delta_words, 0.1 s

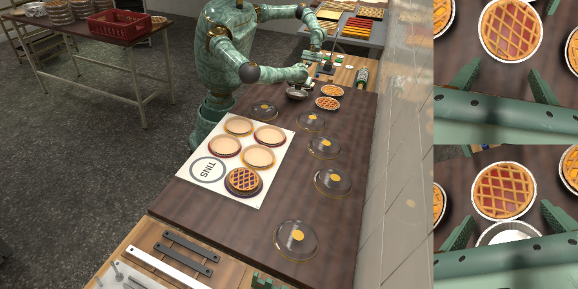R 465 757 1347, 33 70 64, 89 -1 -45, 110. L 523 740 1464, -23 87 -45, -89 0 45, 80. Base. Camera 790, 0 66 75, 100 0 0

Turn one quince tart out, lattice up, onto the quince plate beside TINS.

R right 5 down 14 away 10 tipaway 0 L left 3 down 23 near 7 tipaway 0 B500500500
